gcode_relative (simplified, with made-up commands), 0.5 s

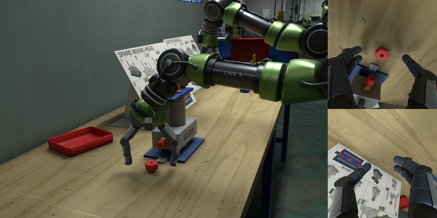R 601 -168 174, -1 0 -100, -87 49 1, 51, tips 0 -35 145, 12 33 147, -12 33 147. L 436 327 34, -1 -1 -100, 78 62 -1, 92, tips 0 55 146, 12 -54 146, -12 -54 147. Base. Camera -89 862 365, 64 -72 -26, -75 -66 -3

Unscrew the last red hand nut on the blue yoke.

T1 G91 G1 X0.0 Y0.0 Z0.0 A0.0 B0.0 C0.0 S50.8
T2 G91 G1 X0.2 Y-0.5 Z78.7 A0.0 B0.0 C0.0 S92.4
